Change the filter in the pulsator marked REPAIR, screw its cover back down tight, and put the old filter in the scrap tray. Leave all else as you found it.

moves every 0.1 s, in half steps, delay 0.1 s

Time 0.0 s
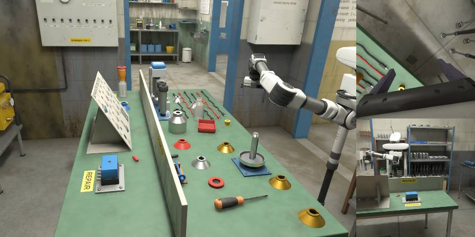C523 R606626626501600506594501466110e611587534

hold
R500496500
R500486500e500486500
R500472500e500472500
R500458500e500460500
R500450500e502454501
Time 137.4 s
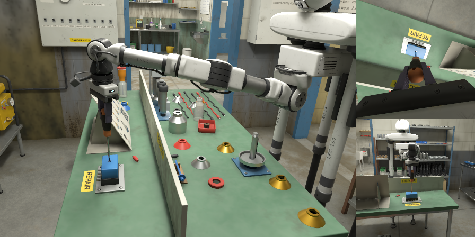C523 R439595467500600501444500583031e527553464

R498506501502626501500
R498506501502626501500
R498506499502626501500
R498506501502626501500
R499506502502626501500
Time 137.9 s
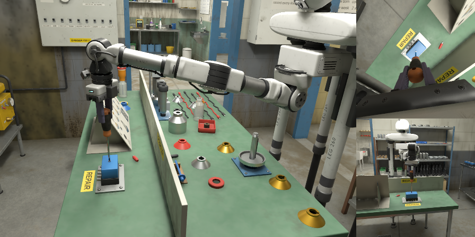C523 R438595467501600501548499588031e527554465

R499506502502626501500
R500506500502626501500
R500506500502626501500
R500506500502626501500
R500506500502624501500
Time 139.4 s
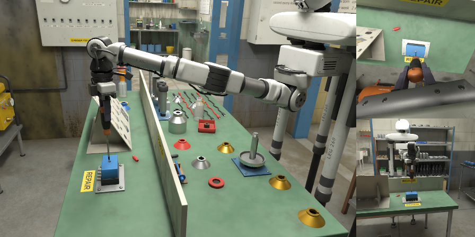C523 R439593467501600500560499420031e526555464

R500500500500376500500
R501500498500376500500
R498500499500376500500
R498500499500376500500
R498500499498378499500e500490506
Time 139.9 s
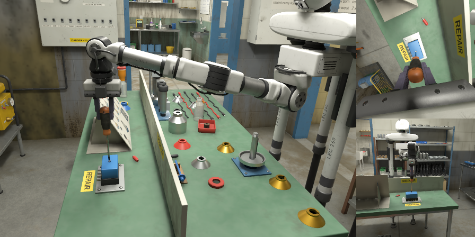C523 R438594467501600501598499518031e526555465

R501500498498378499500
R501498498500376500500
R501498498500376500500
R501500498500376500500
R500500500498378499500
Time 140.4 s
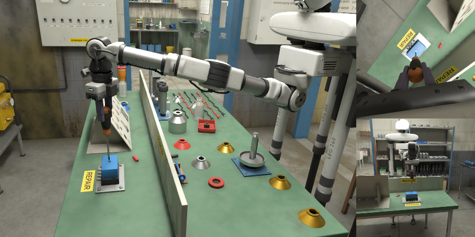C523 R438593467500600501540499592031e527553465

R501500498498376499500
R501500498500376500500
R502500499500376500500
R502498499500378500500
R502498501499378498500
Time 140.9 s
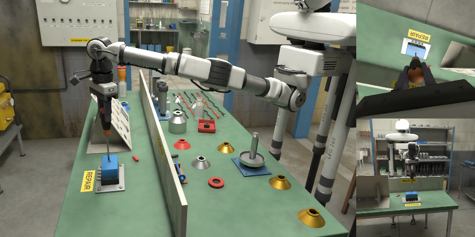C523 R438594466500600500428499570031e527552464

R502500501501376498500
R501500502500376500500
R502502501498384499500
R502508501500426500500
R499516502500470500500
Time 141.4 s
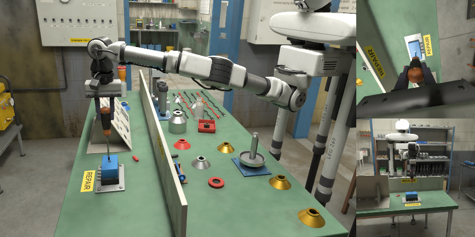C523 R439594467500600500404500473031e528550464

R500512500
hold
hold
hold
R499508498500548500500
R497508497500594500500
